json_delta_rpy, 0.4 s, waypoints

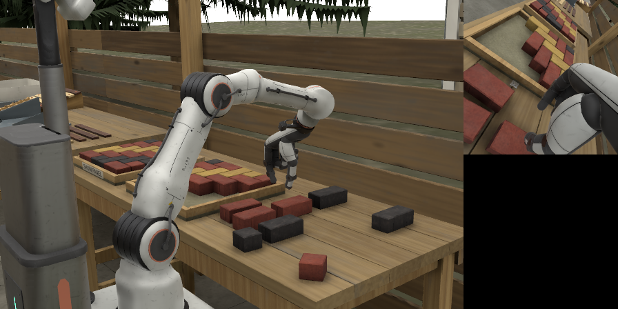R 639 220 105, 0 1 -100, 1 100 1, 30, tips 22 30 176, 22 101 177, 9 62 104, -14 57 93, -30 55 84. Base. Camera -478 -1096 630, 56 79 -25, 81 -59 -3

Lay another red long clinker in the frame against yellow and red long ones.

{"arm": {"position": {"x": 11.9, "y": -37.4, "z": -14.3}, "rotation": {"roll": -0.6, "pitch": 0.4, "yaw": -0.4}, "grip": 0.28, "thumb": {"thumb_x": -0.1, "thumb_y": -4.8, "thumb_z": 0.7}, "index": {"index_x": -0.6, "index_y": 6.0, "index_z": 0.7}, "middle": {"middle_x": 0.0, "middle_y": 0.1, "middle_z": 0.4}, "ring": {"ring_x": 0.0, "ring_y": 0.1, "ring_z": 0.4}, "little": {"little_x": 0.2, "little_y": 0.4, "little_z": -0.3}}, "base": {"forward": 0.0, "left": -0.1, "turn_left": 0.0}}
